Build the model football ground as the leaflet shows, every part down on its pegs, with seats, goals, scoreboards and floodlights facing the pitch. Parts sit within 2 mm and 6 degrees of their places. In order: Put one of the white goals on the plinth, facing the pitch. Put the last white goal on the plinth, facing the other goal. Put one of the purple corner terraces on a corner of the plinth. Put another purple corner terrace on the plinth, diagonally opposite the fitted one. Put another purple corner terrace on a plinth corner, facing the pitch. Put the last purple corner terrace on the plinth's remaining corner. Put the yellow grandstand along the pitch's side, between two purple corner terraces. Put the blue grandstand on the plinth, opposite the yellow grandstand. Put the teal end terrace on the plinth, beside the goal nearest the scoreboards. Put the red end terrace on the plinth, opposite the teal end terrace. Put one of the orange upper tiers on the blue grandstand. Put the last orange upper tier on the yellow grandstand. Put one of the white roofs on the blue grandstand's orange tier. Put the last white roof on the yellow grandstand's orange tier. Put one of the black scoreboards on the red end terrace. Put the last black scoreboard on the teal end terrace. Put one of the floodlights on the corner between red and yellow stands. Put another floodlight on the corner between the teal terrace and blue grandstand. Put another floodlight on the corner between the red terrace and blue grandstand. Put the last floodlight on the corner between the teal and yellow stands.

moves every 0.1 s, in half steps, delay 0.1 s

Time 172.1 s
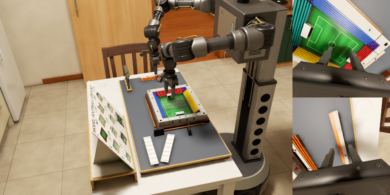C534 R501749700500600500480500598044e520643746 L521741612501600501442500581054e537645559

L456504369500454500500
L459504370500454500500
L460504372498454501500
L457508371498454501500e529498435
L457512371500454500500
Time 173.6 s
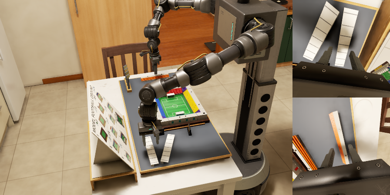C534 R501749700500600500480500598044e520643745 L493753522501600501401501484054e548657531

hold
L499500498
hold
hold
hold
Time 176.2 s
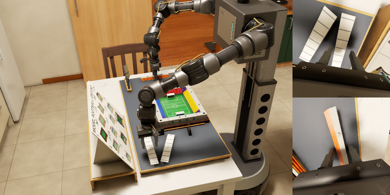C534 R501761700500600500480500598044e519651742 L492753519500600500402500480054e547658534

hold
R500498500500500500460
R500498500500500500460
R500500500500500500460
hold
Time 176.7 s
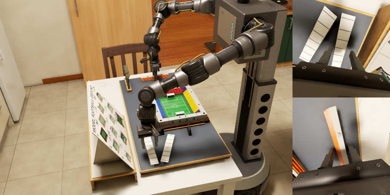C534 R501762700500600500480500598036e519652742 L492753519500600500402500480054e547658534

R500500500500500500471
hold
hold
hold
R502492499
R501482497500498500500
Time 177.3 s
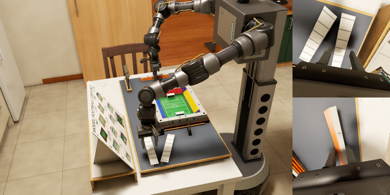C534 R501762700500600500480500598027e519652742 L492753519500600500402500480054e547658534

R499468492500496500500
R498458479500490500500
R500456449500476500500
R498458417500462500500
R495458393500450500500e464470411
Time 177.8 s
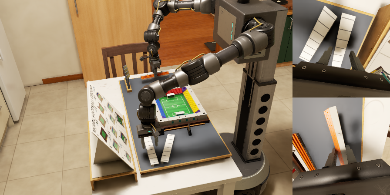C534 R501753693500600500469500595027e518647741 L492753519500600500402500480054e547658534

R496460382500446500500e465466398
R497462379500444500500e468472388
R498464377500442500500
R497472375500442500500
R496482373500442500500
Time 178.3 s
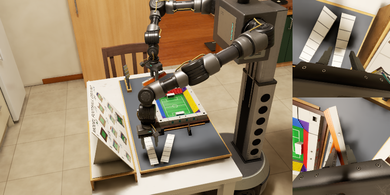C534 R500744663500600500428500569027e510640715 L492753519500600500402500480054e547658534

R498490372500442500500
R498492372500442500500
R496494373500442500500
R496494373498440501500
R497496375498440501500
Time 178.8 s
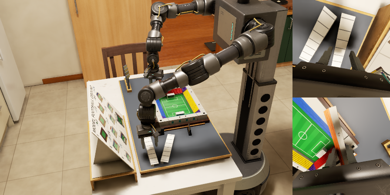C534 R500741631500600501403500525027e511639684 L492753519500600500402500480054e547658534

R497496379498444501500
R498502398499454503500e542520398
R498506422499464503500e537536424
R500514455500476500500
R500518478500488500500
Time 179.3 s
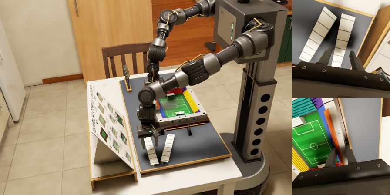C534 R500742605500600500401500483027e522642656 L492753519500600501402500480054e547658534

R500512494
R501504497
hold
hold
hold
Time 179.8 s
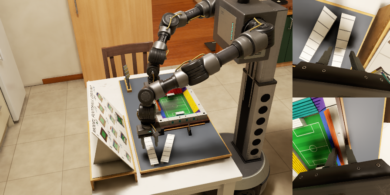C534 R500744603500600500402500480027e524646652 L492753519500600500402500480054e547658534

hold
hold
hold
hold
hold
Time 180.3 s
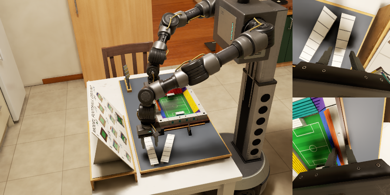C534 R500744603500600500402500480027e524646653 L492753519500600500402500480054e547658534

R500502500
R497508499
R499512498
R500510500
R500510500e503516503
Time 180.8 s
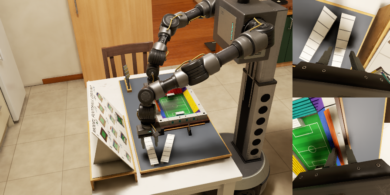C534 R499746603500600500402500480027e525647652 L492753519500600500402500480054e547658534

R500510500e503520503
R503510501
R500508500
R500508500
hold
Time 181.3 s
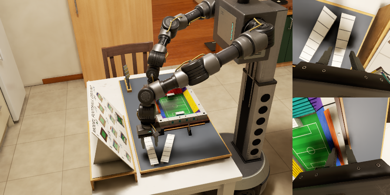C534 R499748603500600500402500480027e525650652 L492753519500600500402500480054e547658534

hold
hold
hold
hold
hold
hold
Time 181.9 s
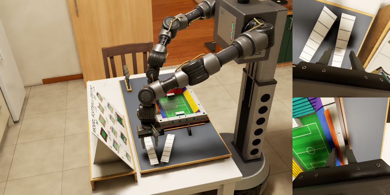C534 R499748603500600500402500480027e525651651 L492753519500600500402500480054e547658534

hold
hold
hold
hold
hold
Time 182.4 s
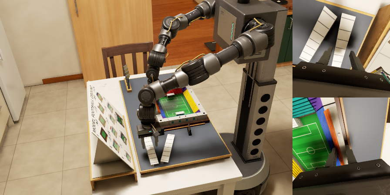C534 R499748603500600500402500480027e525651651 L492753519500600500402500480054e547658534

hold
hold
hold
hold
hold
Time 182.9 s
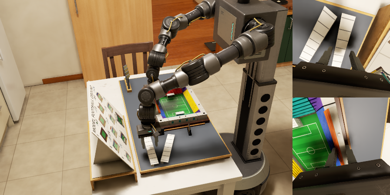C534 R499748603500600500402500480027e526651651 L492753519500600500402500480054e547658534

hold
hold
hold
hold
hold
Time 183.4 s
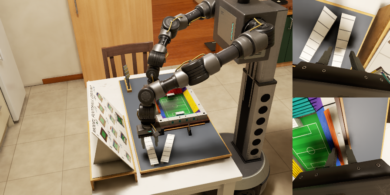C534 R499748603500600500402500480027e525651651 L492753519500600500402500480054e547658534

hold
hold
R500500500
hold
hold
hold
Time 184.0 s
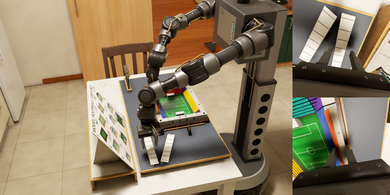C534 R499748603500600500402500480027e525651652 L492753519500600500402500480054e547658534

hold
hold
hold
hold
hold
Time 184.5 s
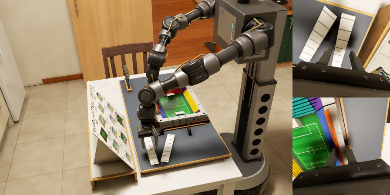C534 R499748603500600500402500480027e525651652 L492753519500600500402500480054e547658534

hold
hold
hold
R500500500500500500510
hold
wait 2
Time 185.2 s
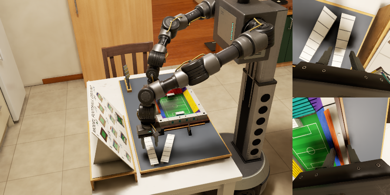C534 R499748603500600500402500480037e525651652 L492753519500600500402500480054e547658534

hold
R501494502
R501484502
R501466502
R501450504500502500500
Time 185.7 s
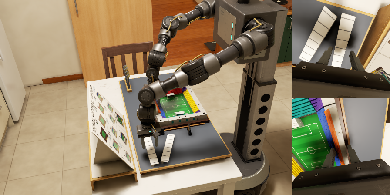C534 R499747603500600500402500480037e525650652 L492753519500600500402500480054e547658534

R503446514500510500500
R508456527500520500500
R516474552500538500500
R524490574500556500500
R529502592499568498500
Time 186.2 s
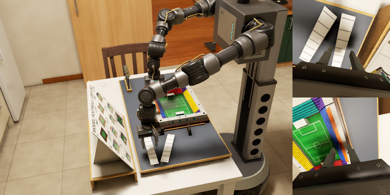C534 R501736608499600500400499494037e519642661 L492753519500600501402500480054e547658534

R530508596499572498500e467502598
R530514596502574499500e477504592
R532516595502574499500e483514594
R532516595499572498500e487524599
R531518597499574498500e492526597
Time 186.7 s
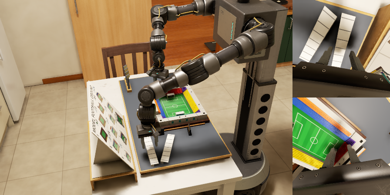C534 R508738632499600500416499554037e511644686 L492753519500600500402500480054e547658535

R530516596499574498500e497508587
R532520595502572499500e501504581
R527526582502562499500e504514573
R522534562500550500500e508528559
R514532542499534498500e507522540
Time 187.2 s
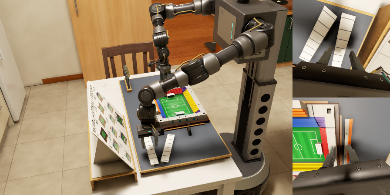C534 R515743655500600500463500593037e510647709 L492753519500600500402500480054e547658534

R508526527499520498500e506518526
R503514514502510499500
hold
hold
hold
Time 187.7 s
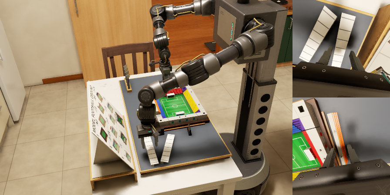C534 R517749662500600500480500598037e511651715 L492753519500600500402500480054e547658534

hold
hold
hold
hold
hold
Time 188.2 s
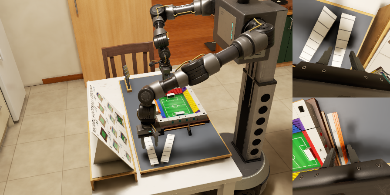C534 R517749662500600500480500598037e511651715 L492753519500600500402500480054e547658534

hold
hold
R500512500
R500524500498500501500
R502538499
R500544500
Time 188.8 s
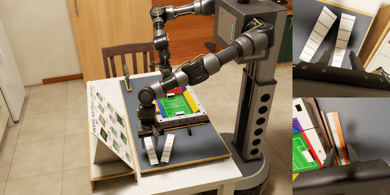C534 R517752662500600500480500598037e511653715 L492753519500600500402500480054e547658534

R499542498
R500532500
R501516502
R500506504
R499500509
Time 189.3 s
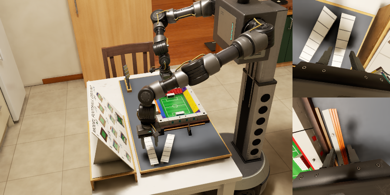C534 R517760662500600500480500598037e512660714 L492753519500600500402500480054e547658534

R498500511
R497500510
R498500507
hold
hold
